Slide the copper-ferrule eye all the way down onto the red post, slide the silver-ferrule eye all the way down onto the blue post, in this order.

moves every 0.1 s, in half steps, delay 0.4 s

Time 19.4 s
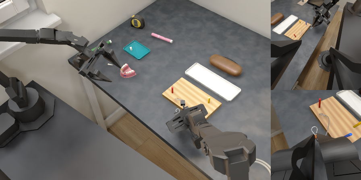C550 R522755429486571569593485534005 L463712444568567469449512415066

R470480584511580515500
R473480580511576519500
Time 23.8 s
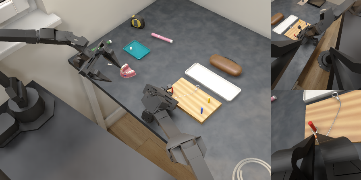C550 R514769462539571558575513435005 L463712444568567469449512415066

hold
R498458506506498500500 L522498507496492494496
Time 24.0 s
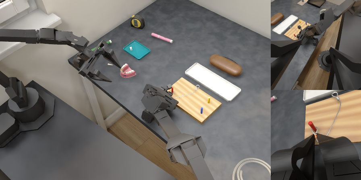C550 R514769462539571559575513435005 L463712444568567469449512415066

R492418503510494499500 L557514516491480491500
R498388498510482495500 L594534526487466489495
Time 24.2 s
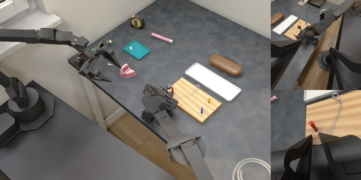C550 R514769462539571559575513435016 L463712444568567469449512415066

R510368497513466489500 L624546532485454485500
R528366494515452483500 L642550537489444485495
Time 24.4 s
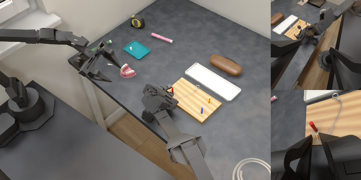C550 R514769462539571559575513435016 L463712444568567469449512415066

R549386483513442479500 L650556542493438487500
R564412474509444481494 L640552539497442492494
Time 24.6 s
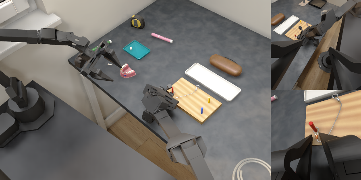C550 R514769461539571559576511436016 L466713445570566471452512413062

R562432472507450484500 L614542532498452496500
R554446474507456488500 L591532524498458500500
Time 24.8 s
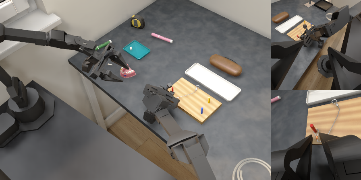C550 R514763460537570562581509442016 L474718448574563476462509408057

R542454475505460492500 L579522519498464498500
R542456475505458492497 L581518517502466496495
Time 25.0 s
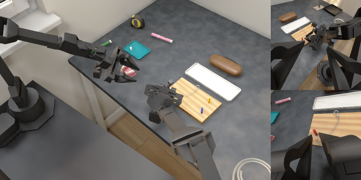C550 R517757458530566568589505455016 L486724451579560487478508403052

R567460464507446492500 L599526523502458498500
R594468450504434494495 L616538530504448500496
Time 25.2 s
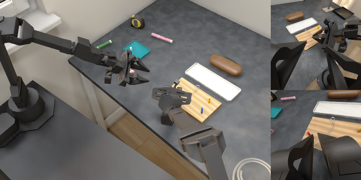C550 R523755456524565572595500469010 L495729454580560499492509401046

R608478439504426498500 L628546531498442504500
R609488435504428502500 L626552528490438505497
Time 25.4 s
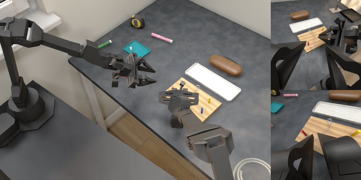C550 R527755453517565574598497480010 L501733456579561507503508400046

R584504447506436506500 L617550522484442503500
R555520462503448510500 L601550517480448503500
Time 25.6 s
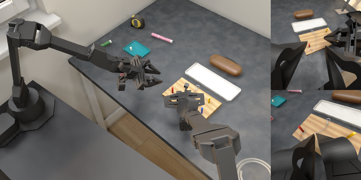C550 R530755450509565575600495493004 L507736458578561516513508401041

R530528476501462508500 L583546514480458501500
R515536485500476506500 L567542510480466501500
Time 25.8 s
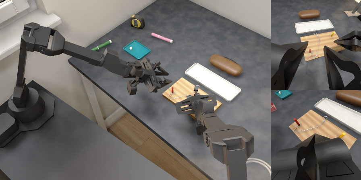C550 R539756445494566575599494514000 L517741461573562528528510405037

L548530505484476499500
R501496508 L530518502
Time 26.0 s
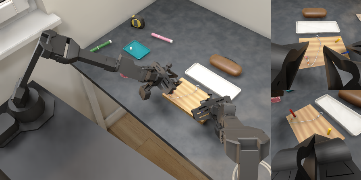C550 R548758440479566572595495531000 L527746463566565538544508410034

L518502501
hold
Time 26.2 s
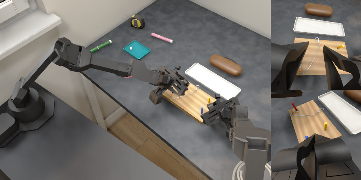C550 R551761437469565569590498543000 L534752464559568543555505417034

L512480501498498494500
hold
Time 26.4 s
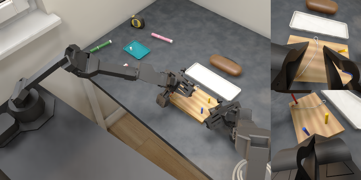C550 R552764435465565567588499547000 L537757465555571544561502421034

hold
R497492520502500500500 L523490510500504494487
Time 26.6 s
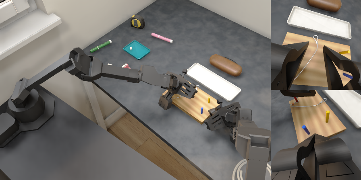C550 R552765435465565567588499548000 L538760465554572544563500422034

R492500526 L535502514500508494486
R493506522502500500500 L539506519500508494500
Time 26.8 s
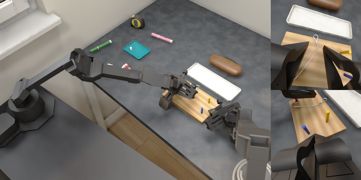C550 R552765435464565567588499548000 L538760465553572544563500422034

R495506514502500500500 L535500520
R499500508 L525488516
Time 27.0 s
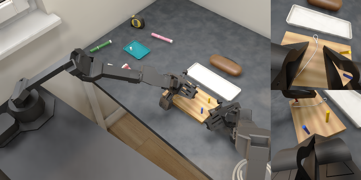C550 R552765435464565567588499548000 L539760465553572544563500423034

hold
L512476503500502494500
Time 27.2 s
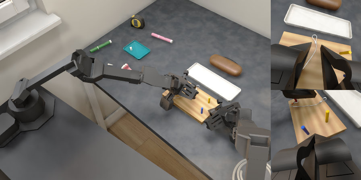C550 R552766436464566566588500547000 L540762465554572543562500421020

hold
hold
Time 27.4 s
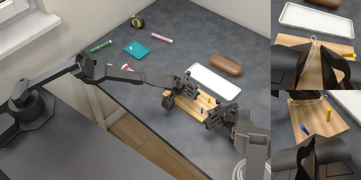C550 R551768437464566566588500548000 L542765467555572542560500420020

hold
hold
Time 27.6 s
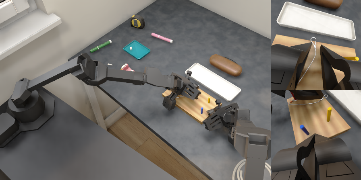C550 R551768437464566566588500547000 L543765467555572542560500420020

R502496506 L512482505500500494497
R502498504 L514488505
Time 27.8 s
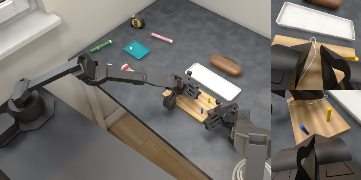C550 R551768437464566566588501547000 L543765467556572541560500420020

R502502504 L516494505
R502504502 L516492507
R502506500500500500500
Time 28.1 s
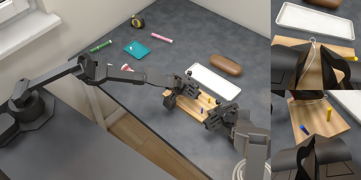C550 R551768437464566566588501547000 L543765467556572541560500420020

R502510498 L514480505503500492483
hold
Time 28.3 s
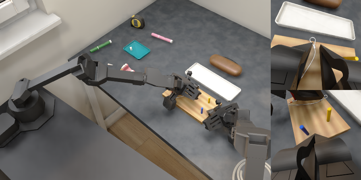C550 R551768437464565567588500547000 L544766467556572541560500420017

hold
hold
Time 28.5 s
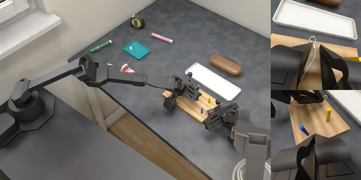C550 R551768437464565567588500547000 L544767467556572541560500420017

hold
hold
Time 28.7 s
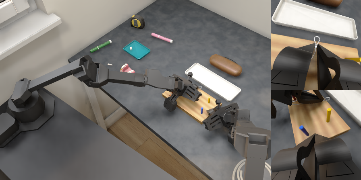C550 R551768437464565567588500547000 L544768467556572541560499420005

hold
hold
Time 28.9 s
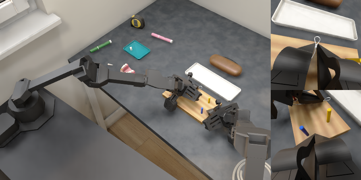C550 R551768437464565567588500547000 L545768467557571542560499420005

L513444491503506490500
L518414477507512484500
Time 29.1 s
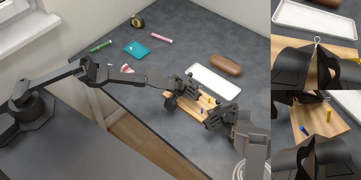C550 R551768437464565567588500547000 L545768467557571542560499420005

L515408457513528479500
L512408437518546473500
L503420426516564471500
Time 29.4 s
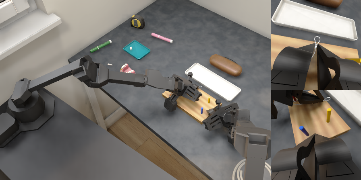C550 R551768437464565567588500547000 L545768467557571542560499420005

L493436425512576473500
L481442431504582476500
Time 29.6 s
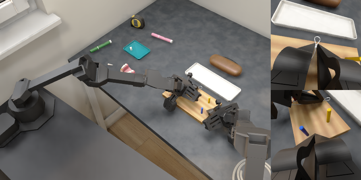C550 R551768437464565567588500547000 L544767467558570541557500418005

L472440438495582478500
L472434446489578481500
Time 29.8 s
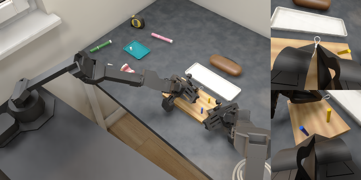C550 R551768437464565567588500547000 L544764462567565536547501412005

L473432452485572485500
L479448455485562491500
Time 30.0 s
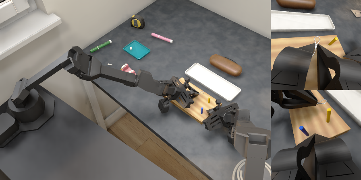C550 R551768437464565567588500547000 L543764454577560522527501404005

L486466463490552495500
L497470478496534496500
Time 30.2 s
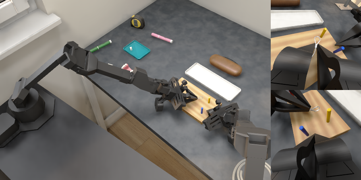C550 R551768437464565567588500547000 L540763449582558502504499400005

L507472488
L508478495500508494500
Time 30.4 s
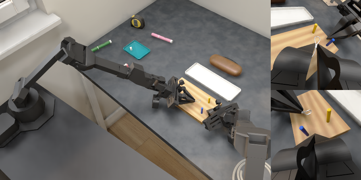C550 R551768437464565567588500547000 L537762445581556484485492401005

hold
L512476499
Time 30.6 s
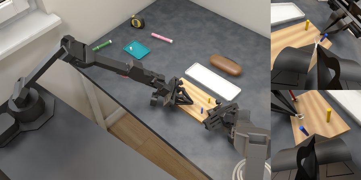C550 R551768437464565567588500547000 L535761443578555471472489405005

hold
hold
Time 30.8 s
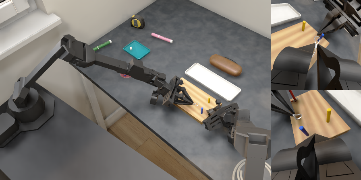C550 R551768437464565567588500547000 L535761442576556467468489406005

L518450497501500490500
L523430491501500488500
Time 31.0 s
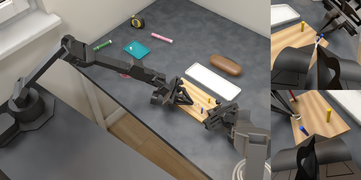C550 R551768437464565567588500547000 L535761441576555467466490406005

L525442488501500490500
L525458482501500492500
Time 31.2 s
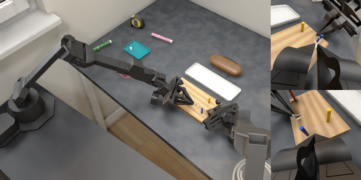C550 R551768437464565567588500547000 L535761441576555467467489406005

L528464478
L526470478502502494500
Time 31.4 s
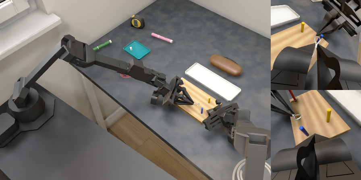C550 R551768437464565567588500547000 L535761441576555467467489406005

L521476479
L519476483
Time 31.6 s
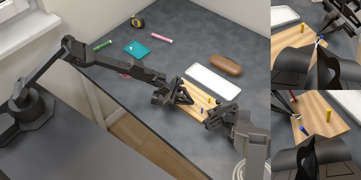C550 R551768437464565567588500547000 L535760441576555467467489406005

L515476487
hold
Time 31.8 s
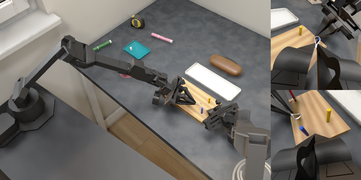C550 R551768437464565567588500547000 L537759440577555467467489406005

hold
hold
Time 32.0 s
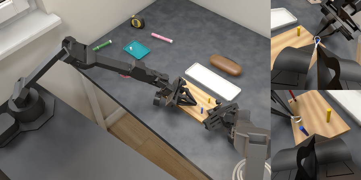C550 R551768437464565567588500547000 L538759439577555467467489406005

hold
L500464502504500496500
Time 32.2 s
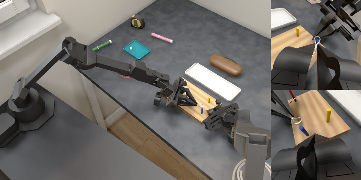C550 R551768437464565567588500547000 L538759438577555467467490406005

L489456511508498499500
L483460519512498503500
L487456521514498503500
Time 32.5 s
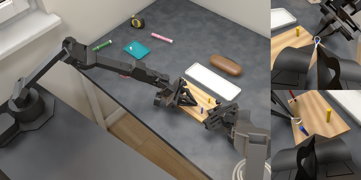C550 R551768437464565567588500547000 L538759438577555467467490406005

L489466517516498503500
L489484513516500505500
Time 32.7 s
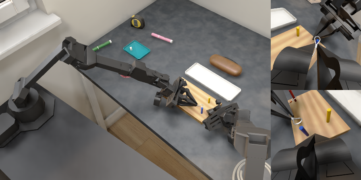C550 R551768437464565567588500547000 L537760438576556467467490406005

L487502507516500507500
L488512503514502507500
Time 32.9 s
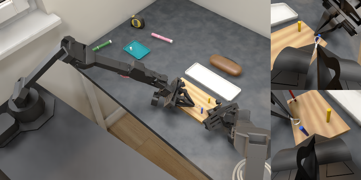C550 R551768437464565567588500547000 L535761439574560469468491406005

L492510499510502505500
hold
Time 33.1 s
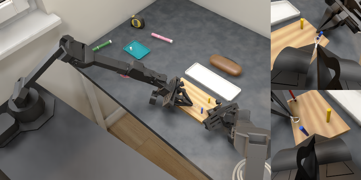C550 R551768437464565567588500547000 L533763441572564472469493405005

hold
hold
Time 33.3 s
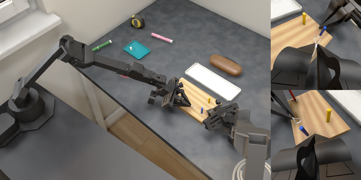C550 R551768437464565567588500547000 L531765442570567475470496405005

hold
L511488485500506496500
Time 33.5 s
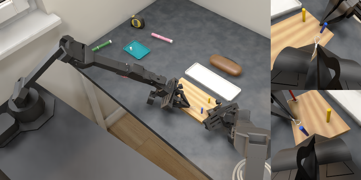C550 R551768437464565567588500547000 L531766442569569476469497405005

L518488473500510496500
L524484466500514494500
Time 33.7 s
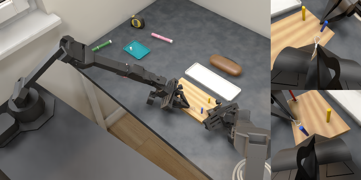C550 R551768437464564567588500547000 L530767442568569476469498405005

L530478464500516494500
L532478468500514494500
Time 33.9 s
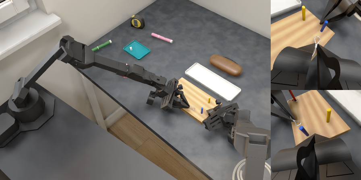C550 R551768437464564567588500547000 L530767442568569476469498405005

L532476472500512494500
L528476476500512494500
